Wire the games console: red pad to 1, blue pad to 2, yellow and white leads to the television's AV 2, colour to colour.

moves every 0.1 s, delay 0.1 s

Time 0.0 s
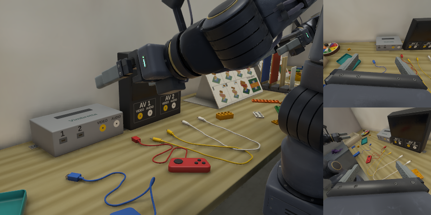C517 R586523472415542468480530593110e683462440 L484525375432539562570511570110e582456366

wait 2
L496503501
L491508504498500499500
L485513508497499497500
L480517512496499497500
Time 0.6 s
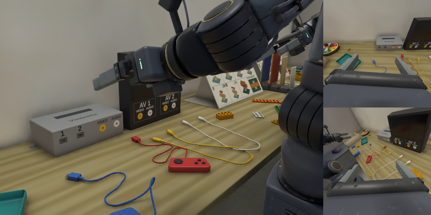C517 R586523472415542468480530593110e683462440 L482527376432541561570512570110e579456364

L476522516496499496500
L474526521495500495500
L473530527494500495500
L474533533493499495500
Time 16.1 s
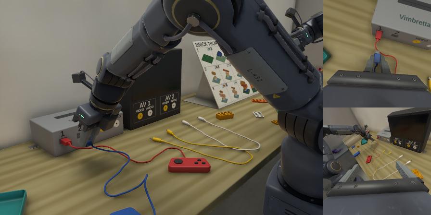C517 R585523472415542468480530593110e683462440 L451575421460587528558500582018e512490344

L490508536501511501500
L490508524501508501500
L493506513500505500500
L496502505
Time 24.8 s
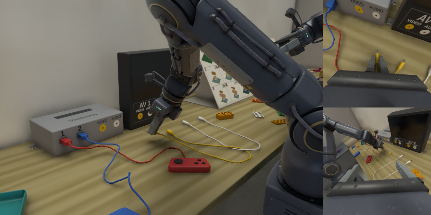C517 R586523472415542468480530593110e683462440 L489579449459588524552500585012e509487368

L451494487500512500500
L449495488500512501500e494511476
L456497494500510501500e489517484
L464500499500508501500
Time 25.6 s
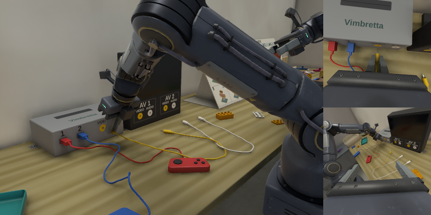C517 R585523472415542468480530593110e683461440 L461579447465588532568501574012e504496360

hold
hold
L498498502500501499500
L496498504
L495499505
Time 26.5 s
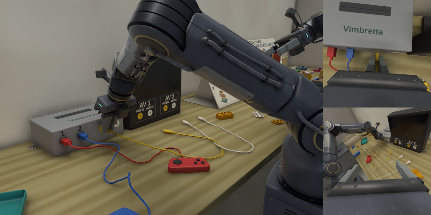C517 R585523472415542468480530593110e683461440 L458579450465588532568501573012e502499362

L493498508
L494498506502500502500
hold
hold
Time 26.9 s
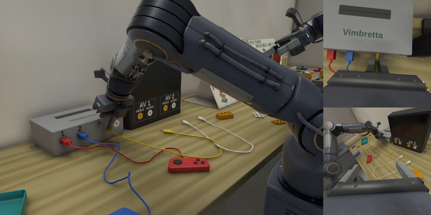C517 R586523471415542468480530593110e683461440 L457579451465588532568500573012e501499363

L496498504502501502500
L498498502501501501500
L500498500
L502499499500500500500
L502498499
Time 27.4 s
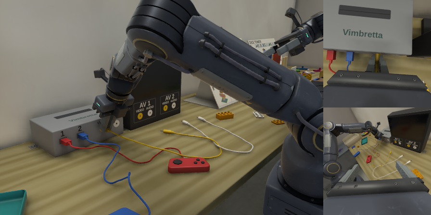C517 R585523472415542468480530593110e683461440 L457579451465588532569500573012e501499363

hold
hold
L502499499500500500520
hold
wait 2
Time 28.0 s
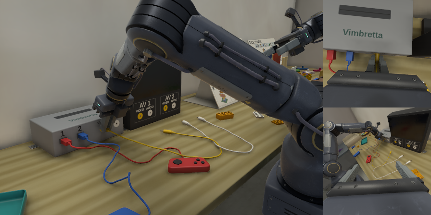C517 R585523472415542468480530593110e683462440 L457579451466588532568500573012e501499363

hold
hold
hold
hold
L503494498
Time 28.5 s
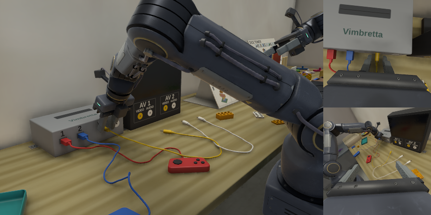C517 R585523472415542468480530593110e683462440 L457579450466588532568500573032e502499363

L506488496
L511482496
L518479498501501501500
L530485508501503501500
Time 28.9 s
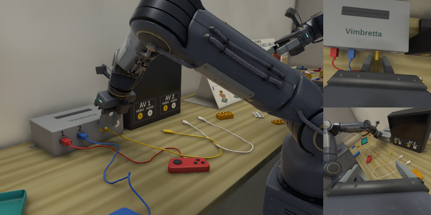C517 R585523472415542468480530593110e683461440 L461573449466588532568500573032e505493360

L541495517501504501500
L547499524502504502500e505492514
L549500526502504502500e503494517
L548500525502504502500e503495519
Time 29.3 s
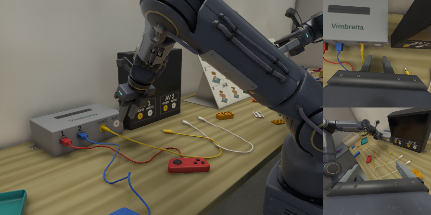C517 R586523472415542468480530593110e683462440 L478571457465586536572500569032e508489366

L548501525502505502500e502496522
L550501525503505502500e502498524
L548500525503504501500e501500526
L548501525502504501500e501502529
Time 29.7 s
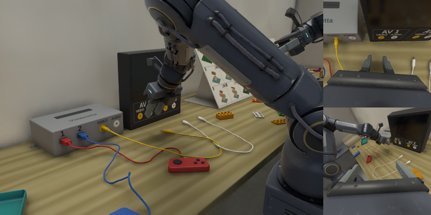C517 R586523472415542468480530593110e683462440 L498571468465584541577500564032e509488376

L549501526502505502500e502503533
L549501525502505502500e503504534
L547502524503504501500e504506535
L537510521502503501500e502511534
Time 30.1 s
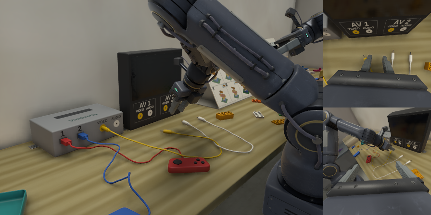C517 R586523472415542468480530593110e683461440 L519572479466582546581500559032e510490390

L525517518501503501500
L512517511
L504514505
L501507501501500500500
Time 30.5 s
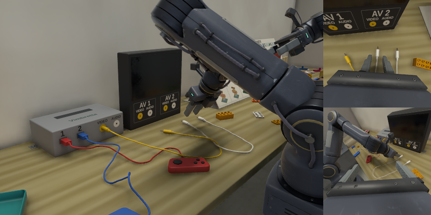C517 R586523472415542468480530593110e683462440 L528579486467581548583500556032e510495400

hold
hold
hold
L498503501
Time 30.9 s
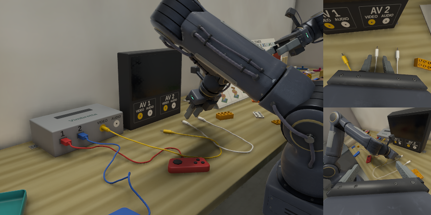C517 R586523472415542468480530593110e683462440 L528580486467581549583500556032e510495400

L495508504
L493513508
L493515509
L494514508
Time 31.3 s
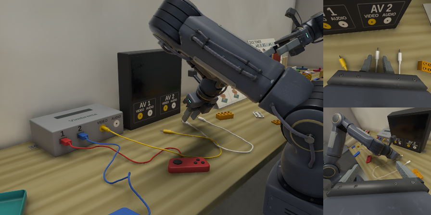C517 R586523472415542468480530593110e683462440 L525585489467581549583500556032e508499403

L496510506
L498505502500500500500
hold
L500499499
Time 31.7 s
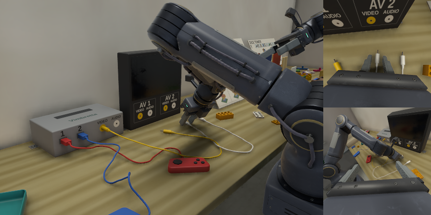C517 R586523472415542468480530593110e683462440 L524588491467581549583500556032e508502405

L501499499500500500469
hold
hold
hold
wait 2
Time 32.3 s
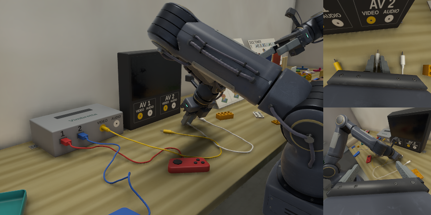C517 R586523472415542468480530593110e683462440 L524588491467581549583500556012e508502405

hold
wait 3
L500495500
L500489501
L500481505500498500500
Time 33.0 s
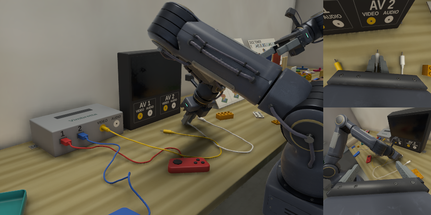C517 R586523472415542468480530593110e683462440 L524586491467581549583500556012e508501404

L501476512500494500500
L501479524500490500500
L500485533500487500500e514509531
L496493533500488500500
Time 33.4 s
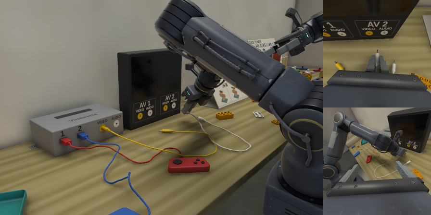C517 R586523472415542468480530593110e683462440 L524578503460581543573500569012e513500412

L493498529500491500500
L492501519501495501500
L494502510
L496501503
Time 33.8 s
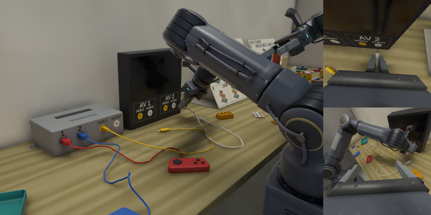C517 R586523472415542468480530593110e683462440 L521578510457581540568500573012e516504419

L499500501500500500500
L500499499
hold
hold
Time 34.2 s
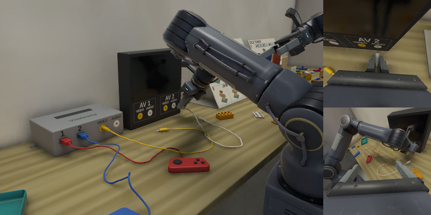C517 R586523472415542468480530593110e683462440 L521578510457581540568500573012e516504419

hold
L498499502
L496499504
L494499505
L493499506
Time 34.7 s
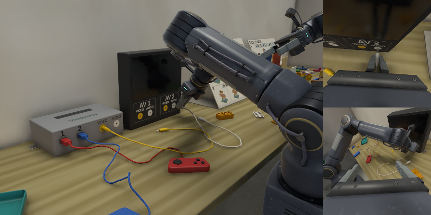C517 R586523472415542468480530593110e683462440 L519578512457581540568500573012e516505420

L493499506501500500500
L493499506
L493499507502500501500
L492499507502500502500
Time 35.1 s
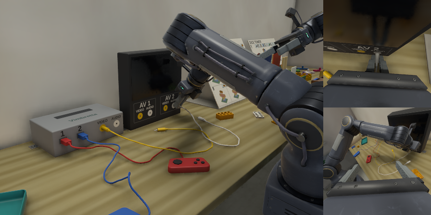C517 R586523472415542468480530593110e683462440 L516578514457581540568500573012e516506421

L493499506502500502500
hold
hold
L496499504
L498499502502500501500
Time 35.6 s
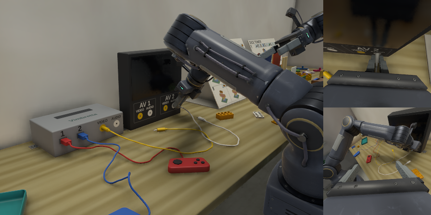C517 R586523472415542468480530593110e683462440 L516578514457581540568500573012e516507421

L500499500501500500500
L501499498500500500500
L502499498
hold
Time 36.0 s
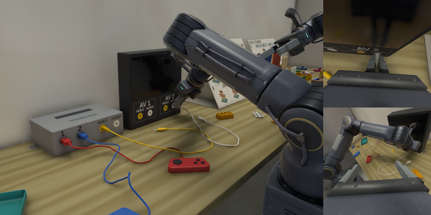C517 R585523472415542468480530593110e683462440 L516578514457581540568500573012e516506421

hold
L502499498500500499519
hold
hold
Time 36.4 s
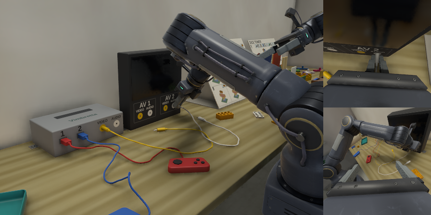C517 R586523472415542468480530593110e683462440 L516578514457581540568500573012e516506421

hold
hold
L500499499
hold
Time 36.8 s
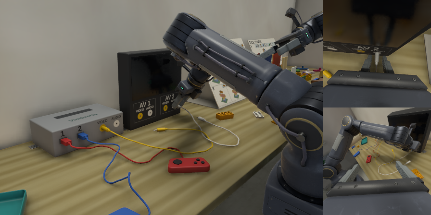C517 R586523472415542468480530593110e683462440 L517578514457581540568500573031e516506421

hold
hold
L502494497
L504488495
L506482490500498500500
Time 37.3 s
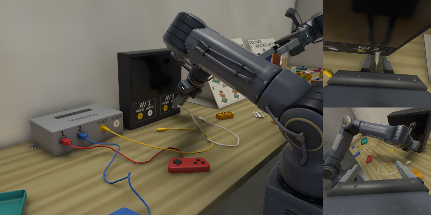C517 R586523472415542468480530593110e683462440 L518576513457581540568500573031e516505420

L505479486500494500500
L501486481500489500500
L496494477500484500500
L492500475500481500500
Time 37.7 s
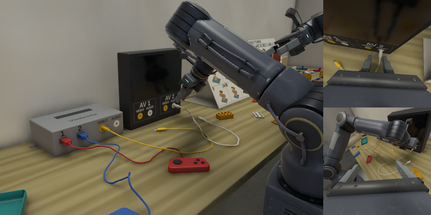C517 R586523472415542468480530593110e683462440 L518571506452581533556500583031e518499417

L492500476500480500500e501498500
L492501476499481500500
L492501475499481500500
L492500475500481501500
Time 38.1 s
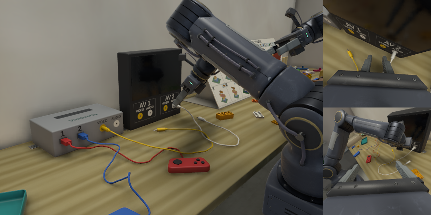C517 R586523472415542468480530593110e683462440 L514571496444581518530500595031e518498417

L493500476500480501500
L493500475500480500500
L493501476500481500500
L493501476500481500500
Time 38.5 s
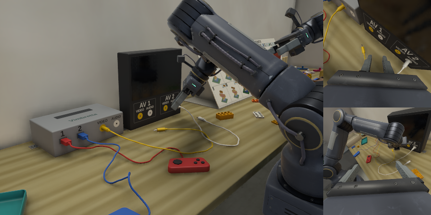C517 R586523472415542468480530593110e683462440 L511572485441581501501500600031e519497416

L493503477500482500500
L491510477499483500500
L491517481499487500500
L493517489500492500500
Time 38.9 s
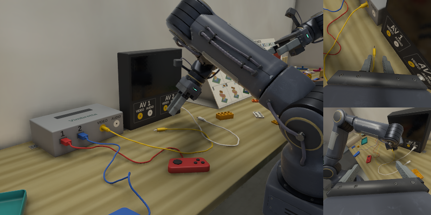C517 R586523472415542468480530593110e683462440 L508576476443581486477500597031e517498416

L496513495
L499507498
L500502499
hold
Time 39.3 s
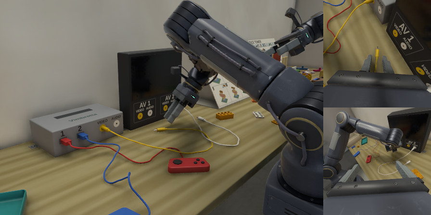C517 R586523472415542468480530593110e683462440 L506580475443581485475500597031e517500417

hold
L498503499e496505499
L495508498
L490514497500499499500
L488516497
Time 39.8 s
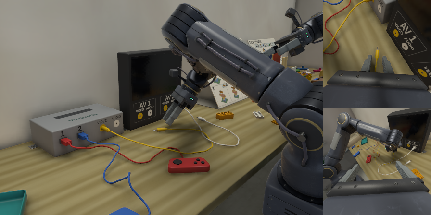C517 R586523472415542468480530593110e683462440 L504583475443581485474500597031e515502416

L490514497
L493510497
hold
hold
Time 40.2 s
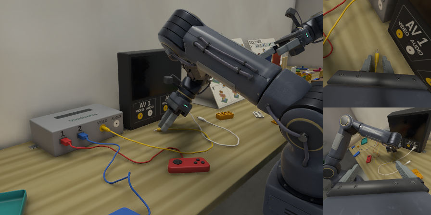C517 R586523472415542468480530593110e683462440 L501588474444581484474501597031e513505416

L501499499
L500499499500500500469
hold
hold
hold
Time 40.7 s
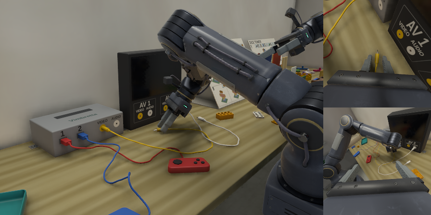C517 R586523472415542468480530593110e683462440 L501588474444581484474501597031e513505416

hold
hold
hold
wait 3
L501494499
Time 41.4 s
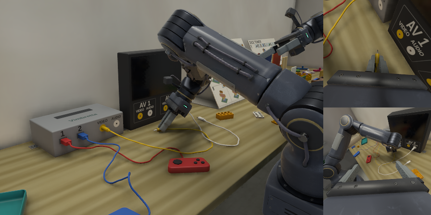C517 R586523472415542468480530593110e683462440 L501588474444581484474501597012e513505416

L501488500501501500500
L503481503501505500500
L505478507500509500500
L508483511500514500500
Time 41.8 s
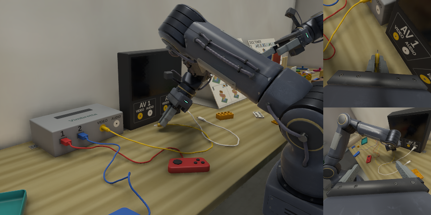C517 R586523472415542468480530593110e683462440 L502581475443581489481500598012e514501414

L509491513500517500500
L509496514500518501500
L509497515500519501500
L510497514500519500500
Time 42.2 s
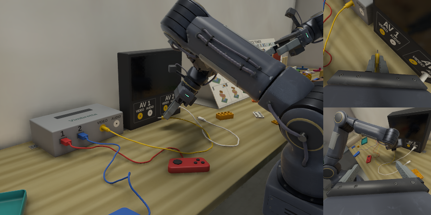C517 R586523472415542468480530593110e683462440 L506579482441581504507500600012e515498413

L510497514500518500500e496501495
L510497514501518500500
L510498514500518500500
L510497515500519500500
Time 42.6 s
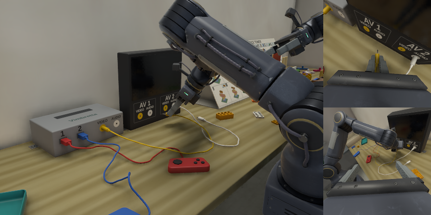C517 R586523472415542468480530593110e683462440 L510578488444581520534500594012e514498411

L510497514500518500500
L510498514501518500500
L509498515501518500500
L504499516500516500500
